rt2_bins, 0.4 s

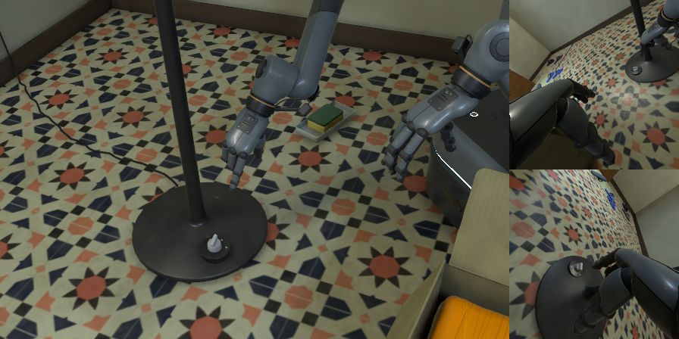R 654 -227 185, 11 -18 -98, 82 57 -1, 69, tips 17 -13 122, 29 101 125, 6 44 75, -13 40 67. L 424 81 374, 0 0 -100, -100 0 0, 96, tips 17 13 122, 29 -106 123, 6 -107 125, -18 -107 121. Camera 937 753 1026, -23 -73 -64, -94 34 -6

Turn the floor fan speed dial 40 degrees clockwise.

1 128 128 128 128 128 128 71 128 128 128 128 128 128 128 128 128 128 128 128 128 128 128 128 128 128 0 128 128 128 128 128 128 128 128 128 128 128 128
